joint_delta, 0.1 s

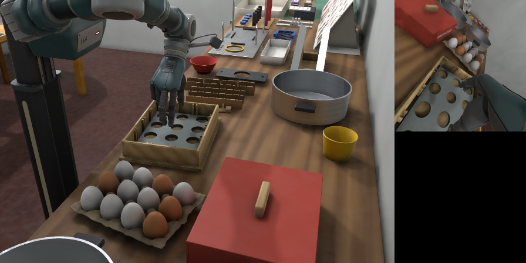R joints 110 21 -119 119 -83 100 0, 402 -91 82, 0 0 -100, 2 -100 0, 94, tips 15 -10 124, 24 99 126, 6 98 125, -10 40 66, -21 39 60. Torso joints 661. Base. Camera 747 -964 566, -27 82 -50, 95 31 0

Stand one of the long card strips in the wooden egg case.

R478459525415592515600480t500513501i500493499m500489500r500500499l500500500 B500500500
